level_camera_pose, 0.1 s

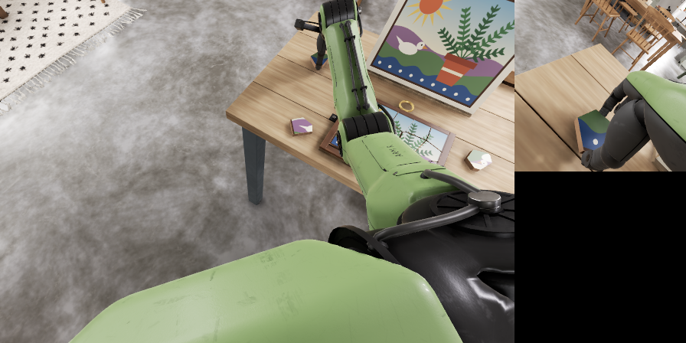R 196 540 649, 1 100 1, 31 -1 95, 36, tips 15 11 125, 15 80 126, 6 45 63, -10 43 56. Base. Head -17 64. Camera 575, 0 90 43, 100 0 0
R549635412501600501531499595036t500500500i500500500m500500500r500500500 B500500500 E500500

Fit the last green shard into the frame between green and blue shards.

R552633403500600503539497592021t501512499i501488499
